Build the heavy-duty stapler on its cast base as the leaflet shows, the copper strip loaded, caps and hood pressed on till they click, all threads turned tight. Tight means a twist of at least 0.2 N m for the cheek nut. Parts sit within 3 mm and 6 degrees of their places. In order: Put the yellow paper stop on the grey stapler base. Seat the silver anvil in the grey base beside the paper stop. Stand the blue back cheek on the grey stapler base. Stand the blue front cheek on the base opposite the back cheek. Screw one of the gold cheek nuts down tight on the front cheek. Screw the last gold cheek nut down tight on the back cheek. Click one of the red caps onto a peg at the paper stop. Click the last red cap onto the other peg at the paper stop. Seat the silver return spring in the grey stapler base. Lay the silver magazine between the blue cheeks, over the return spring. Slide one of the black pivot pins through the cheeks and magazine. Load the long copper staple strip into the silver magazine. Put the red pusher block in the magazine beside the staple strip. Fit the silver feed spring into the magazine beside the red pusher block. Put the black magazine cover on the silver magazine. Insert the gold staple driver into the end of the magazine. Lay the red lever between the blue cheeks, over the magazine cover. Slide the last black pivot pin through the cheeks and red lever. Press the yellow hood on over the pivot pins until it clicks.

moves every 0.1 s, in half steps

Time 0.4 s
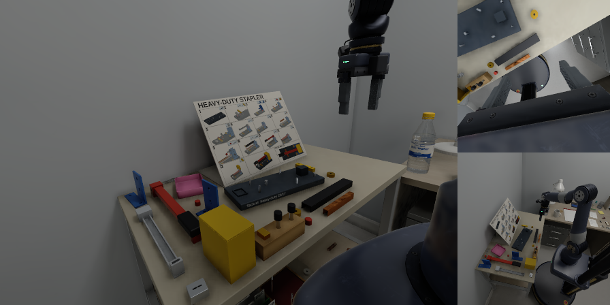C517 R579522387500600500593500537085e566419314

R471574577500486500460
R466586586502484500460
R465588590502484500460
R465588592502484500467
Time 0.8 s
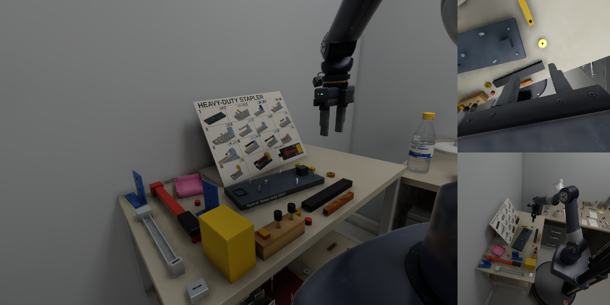C517 R572541406500600500588500548049e565431335

R463588592502482500500
R463590590502482502500
R468588586502484502500
R475580565502488500500
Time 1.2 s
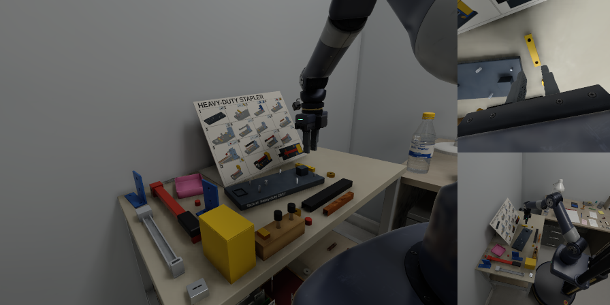C517 R564560425500600500581501559029e563450355

R487566535
R496542514
R499516504
hold
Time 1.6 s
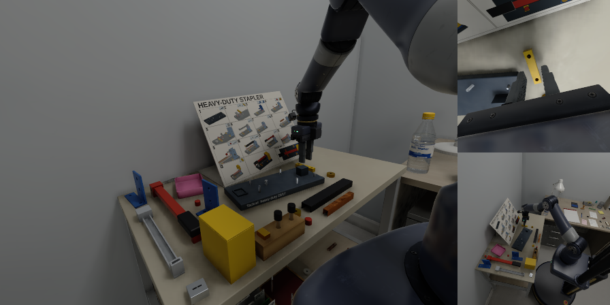C517 R563568428500600500580500560029e562459361

hold
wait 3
R501496496
hold
hold
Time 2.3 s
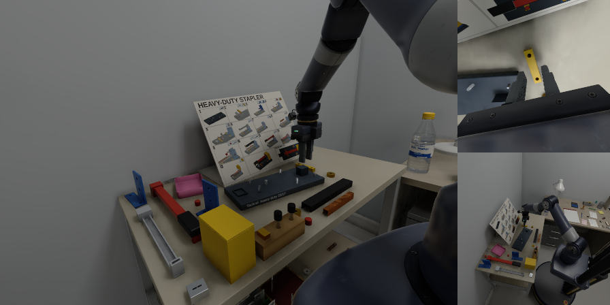C517 R563568428500600501580500560029e562458361

hold
R500514498
R500530500
R500534500
R500530498
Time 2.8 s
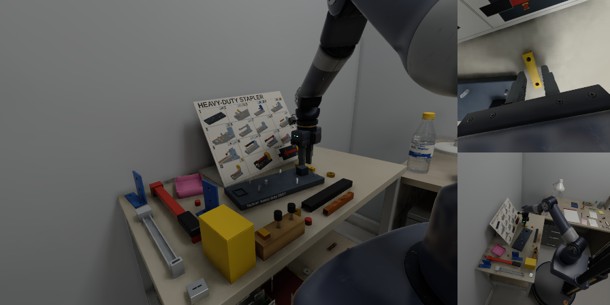C517 R563573428500600500580500560029e562461362

R500518498
R500504498502500500471
hold
hold
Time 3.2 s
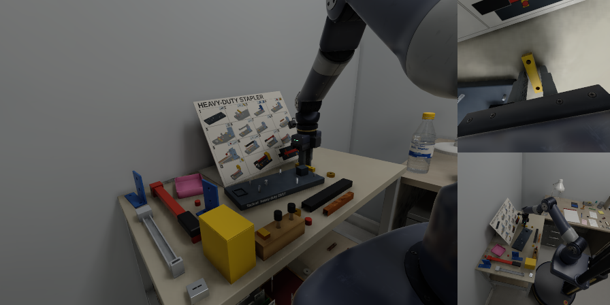C517 R563576428500600501580500560020e562463363

hold
hold
hold
R500494498
R498472498
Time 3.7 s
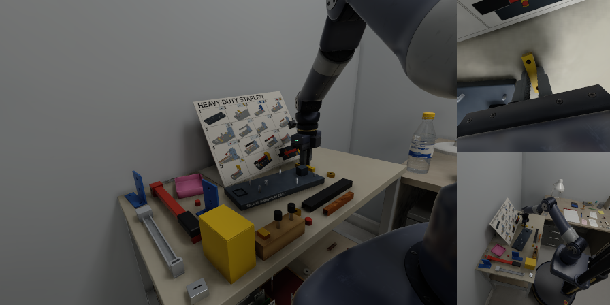C517 R563576428500600501580500560015e562462363

R493446493
R473430476500502500500
R450432456498506500500
R428450439498510500500
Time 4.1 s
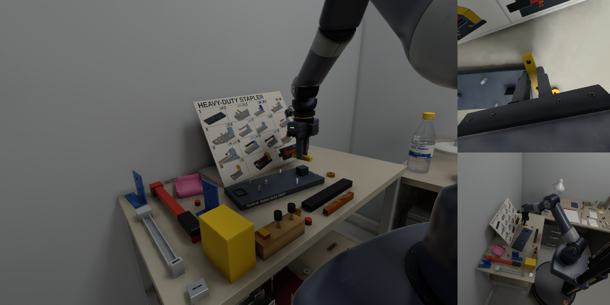C517 R559564425500600501581499559015e558452356

R411474427500512500500
R406486422500512500500
R404488420500512502500
R404490420498512502500
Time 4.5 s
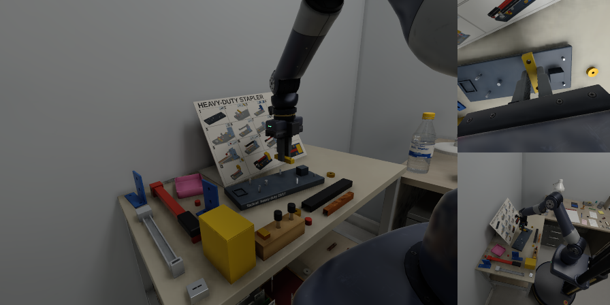C517 R537558407500600501586499550015e548441347

R404490420498512502500
R408494424500510500500
R419500432500510500500
R446518456
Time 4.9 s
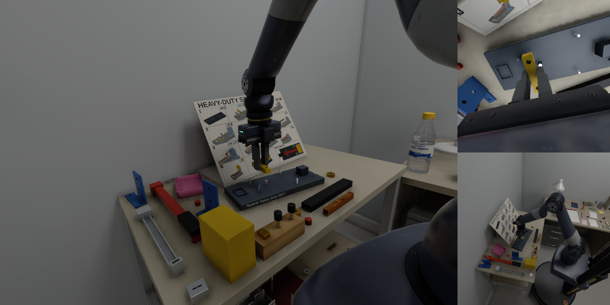C517 R516558390500600501590499543015e537436338

R477532481500502502500
R495524493
R500508498
hold
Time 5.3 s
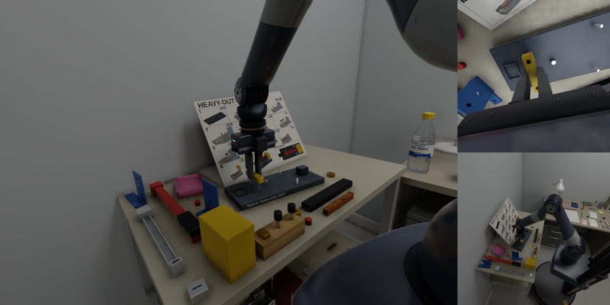C517 R513562388500600501591500542015e535438339

hold
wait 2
R500500498
R500506500500502500500
R500510500
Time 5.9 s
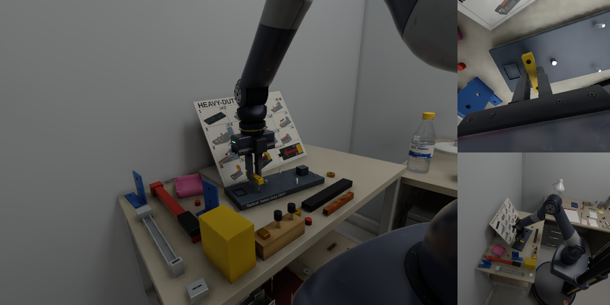C517 R513563388500600501591500541015e534439340

R502510500
R502508498
R502508498
R500510498
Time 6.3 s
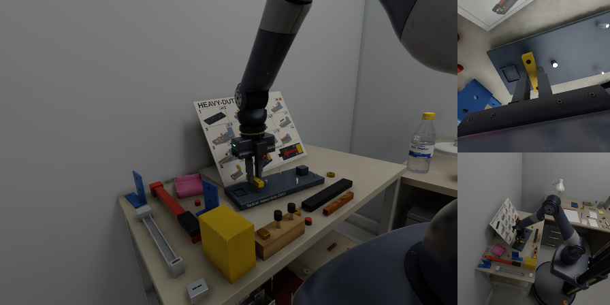C517 R513565388500600501591500541015e534440341

R500510498
R502508500
R502508500
R502510498
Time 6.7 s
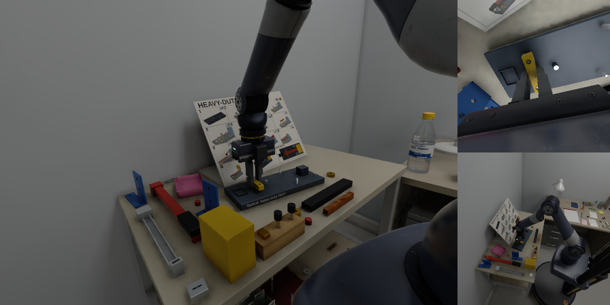C517 R513568388500600501591500541015e533441342

R500510498
R500510498
R500508500
R502506500
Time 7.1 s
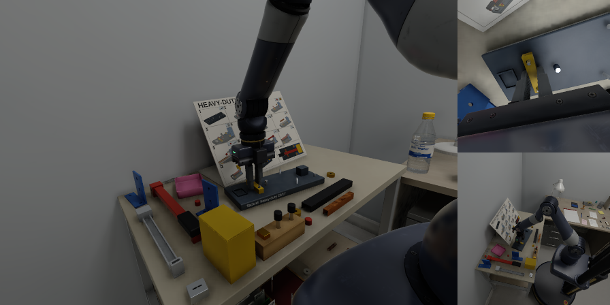C517 R513570388500600501591500541015e533443344

R502502498
R502498498
hold
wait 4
R500498500500500500510
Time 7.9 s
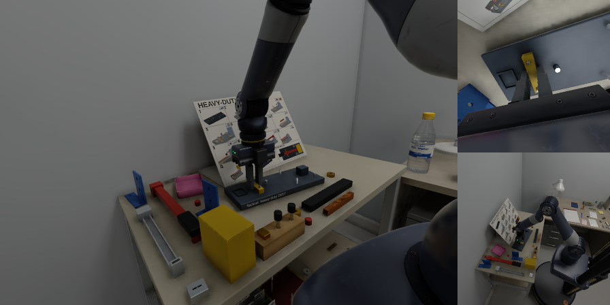C517 R513570388500600501591500541015e533443344

R500498498500500500508
R502500498
hold
R502490498
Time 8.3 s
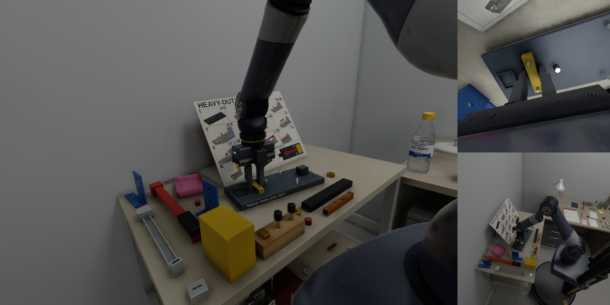C517 R513570388500600501591500541023e533443344

R500466498
R497442490502494500500
R488424470502480500500
R478424444500466500514
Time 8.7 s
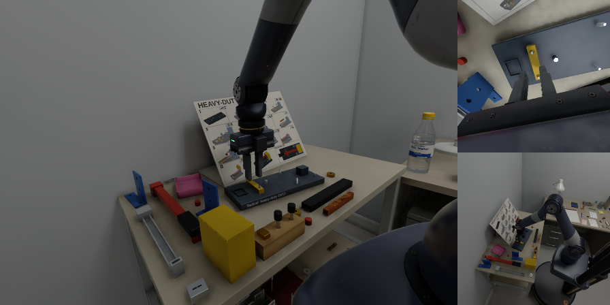C517 R512559385500600502588499547023e535435336

R467446419498450500500
R459470401498438500500
R457484393500434500500
R457488393500432500500
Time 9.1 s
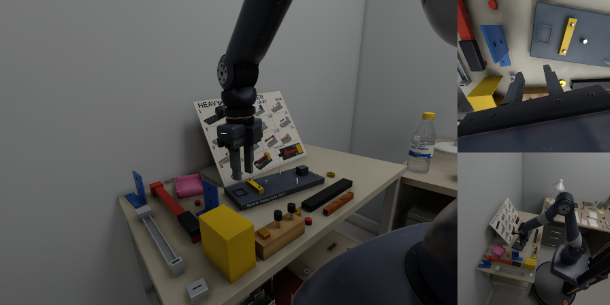C517 R503551365500600502560499580037e533427321

R457488393498432500500
R457488393498432500500
R457488393500432500500
R456490395500434500500
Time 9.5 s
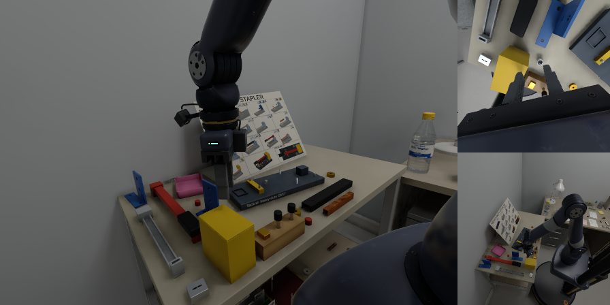C517 R493549342500600502513498599037e531422308

R455494393498432500500
R458506399498436500500
R462528412498444500500
R472548429498456500500
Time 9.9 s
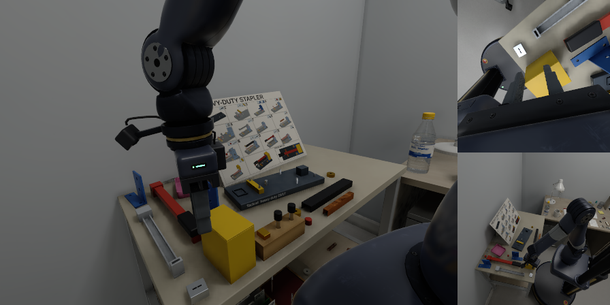C517 R484551320500600501466499594037e525422299

R482564455498472502500
R491570477498484502500
R497564492
R500548498500498502500
